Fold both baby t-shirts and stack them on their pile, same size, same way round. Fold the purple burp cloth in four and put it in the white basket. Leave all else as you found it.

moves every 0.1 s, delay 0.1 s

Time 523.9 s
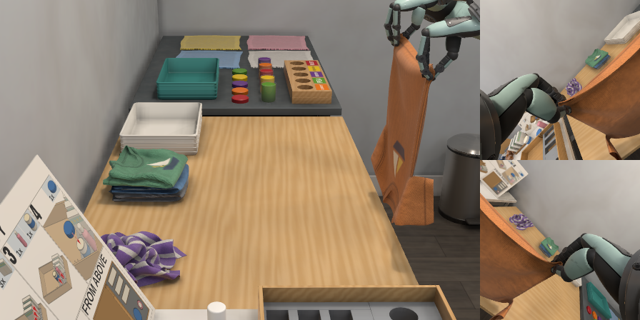C523 R579576578474597499404474496000t511531603i518537604m504538605e621568648 L579576519474597502596526494000t514473603i518462604m504466603e619567447

hold
hold
hold
hold
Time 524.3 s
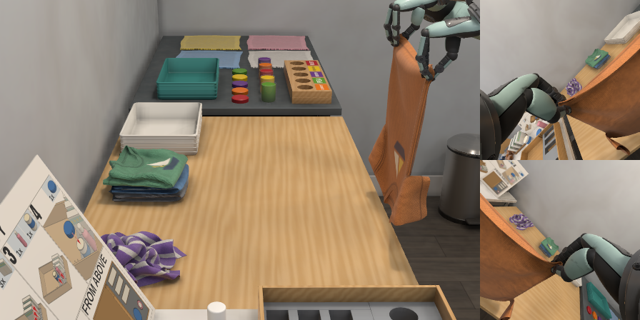C523 R579576577474597499404474496000t511531603i518537604m504538605e621568648 L578576518474597502596526494000t514473603i518462604m504466603e619567447

hold
hold
hold
hold
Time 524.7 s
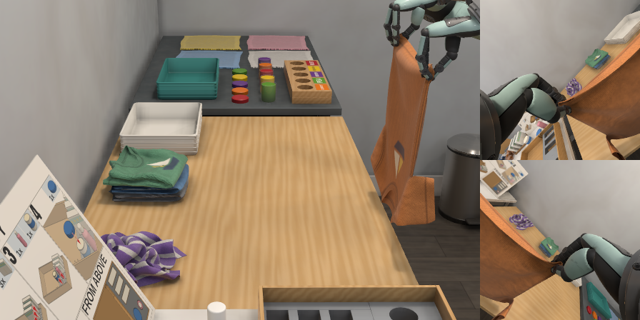C523 R579576578474597499404474496000t511531603i518537604m504538605e621568648 L578576518474597502596526494000t514473603i518462604m504466603e619567447

hold
hold
hold
hold
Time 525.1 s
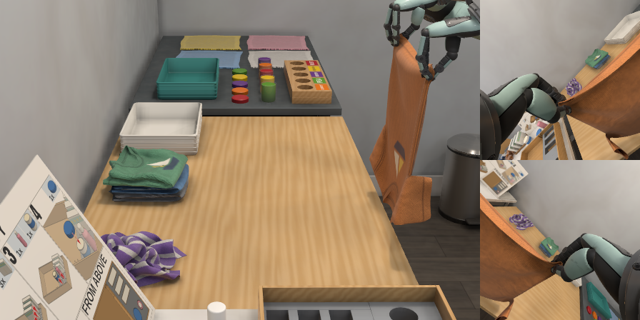C523 R579576578474597499404474496000t511531603i518537604m504538605e621568648 L578576518474597502596526494000t514473603i518462604m504466603e619567447

hold
hold
hold
hold
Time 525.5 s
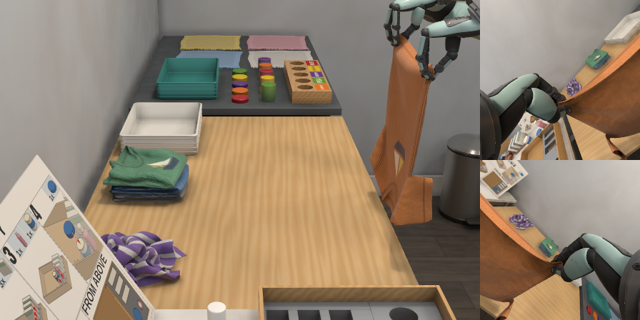C523 R579576578474597499404474496000t511531603i518537604m504538605e621568648 L578576518474597502596526494000t514473603i518462604m504466603e619567447

hold
hold
hold
hold
